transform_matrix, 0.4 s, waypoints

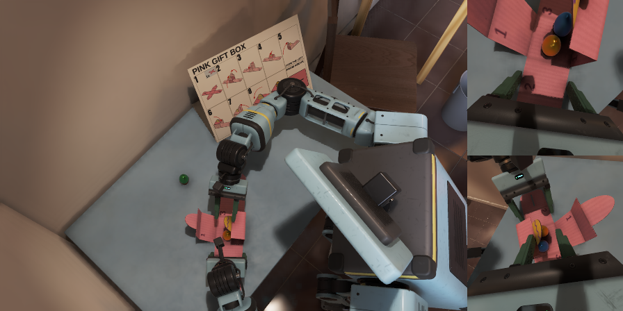R 537 33 95, -1 70 -71, 100 1 0, 41. L 511 140 15, 8 -47 -88, -99 -16 0, 89. Base. Camera 401 377 1321, 11 -41 -91, -98 -19 -4
right matrix: -0.014 1.000 -0.007 0.537 0.714 0.014 0.700 0.033 0.700 0.005 -0.714 0.095; gripper: 0.041
left matrix: 0.138 -0.987 0.077 0.511 -0.868 -0.158 -0.472 0.140 0.478 -0.002 -0.878 0.015; gripper: 0.089
base: 0.000 0.000 0.000

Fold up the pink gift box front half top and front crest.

right matrix: 0.121 0.985 0.120 0.552 0.707 -0.170 0.687 0.023 0.697 0.001 -0.717 0.100; gripper: 0.089
left matrix: 0.136 -0.987 0.082 0.511 -0.870 -0.159 -0.467 0.140 0.474 -0.008 -0.880 0.013; gripper: 0.086
